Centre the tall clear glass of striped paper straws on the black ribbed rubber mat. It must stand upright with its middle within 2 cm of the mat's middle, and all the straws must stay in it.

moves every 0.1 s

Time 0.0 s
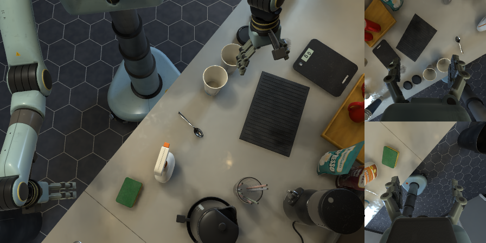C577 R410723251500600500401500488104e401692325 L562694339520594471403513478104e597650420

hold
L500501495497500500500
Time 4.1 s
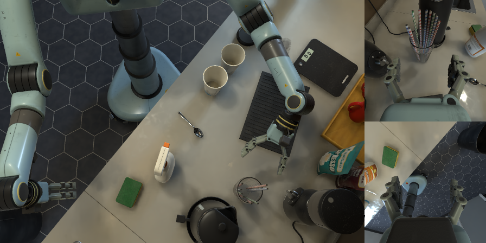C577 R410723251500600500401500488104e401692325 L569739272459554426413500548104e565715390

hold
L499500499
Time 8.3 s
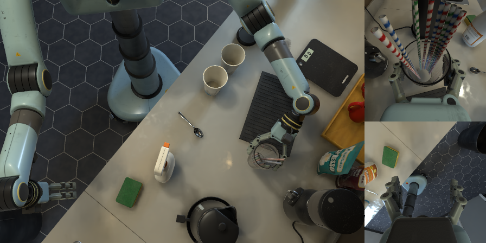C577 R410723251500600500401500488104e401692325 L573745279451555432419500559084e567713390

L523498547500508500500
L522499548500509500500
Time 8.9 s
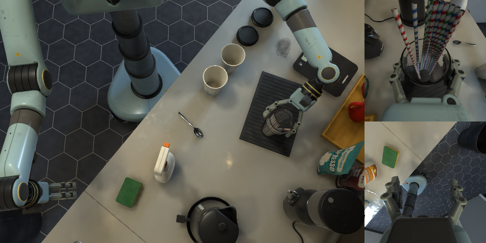C577 R410723251500600500401500488104e401692325 L587745308440554441430500571084e581703410

L516502534501505500500
L514503530500504500500
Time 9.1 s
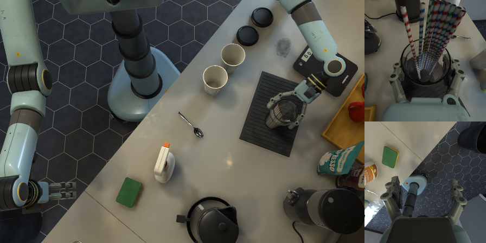C577 R410723251500600500401500488104e401692325 L590745315438555444433500574084e584700414

L512504526500503500500
L510505522500502500500
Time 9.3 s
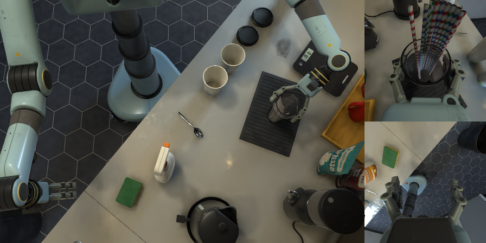C577 R410723251500600500401500488104e401692325 L593746320437555445435500576084e585698416

L507508516
L504510510500501500500
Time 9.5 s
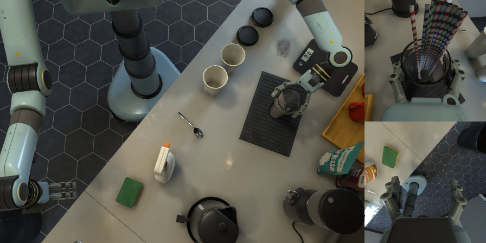C577 R410723251500600500401500488104e401692325 L595748324436554445435500576084e585697418

L502510505
L501507502
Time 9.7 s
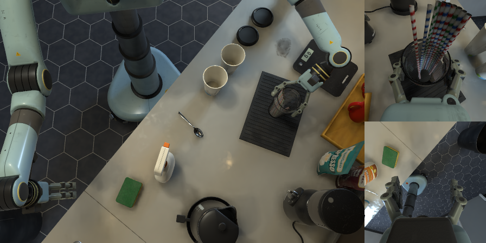C577 R410723251500600500401500488104e401692325 L595751325436554446436500577084e585698417

L500503501
L499500501
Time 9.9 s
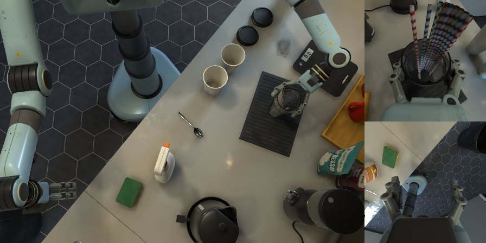C577 R410723251500600500401500488104e401692325 L595752325436554446436500576084e584699417

L499500501
hold
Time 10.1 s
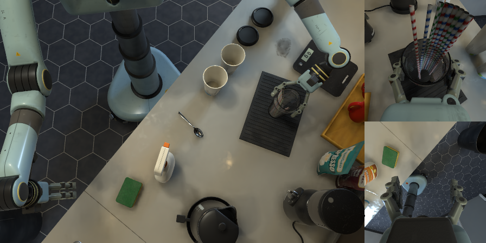C577 R410723251500600500401500488104e401692325 L595752325436555446436501576084e584699417

L499500501501500500516
hold
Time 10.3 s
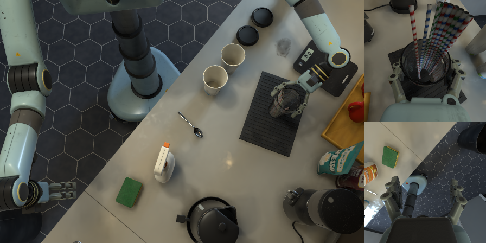C577 R410723251500600500401500488104e401692325 L595752325436555446436500577091e584699417

hold
L500500500
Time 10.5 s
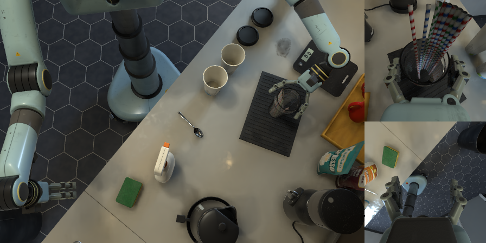C577 R410723251500600500401500488104e401692325 L595752325436555446436500577103e584699417

L501499501
L505495505
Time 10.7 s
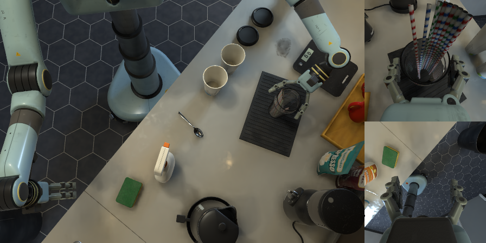C577 R410723251500600500401500488104e401692325 L595752326436555446436500576104e584699417

L511490510
L517484514
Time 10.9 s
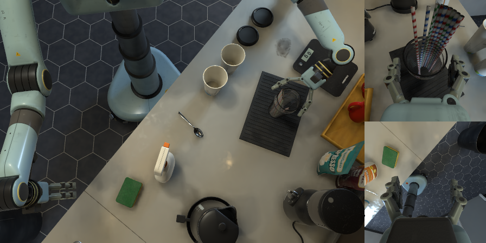C577 R410723251500600500401500488104e401692325 L598749328436555446435500576104e586697418

L521479517
L522477519
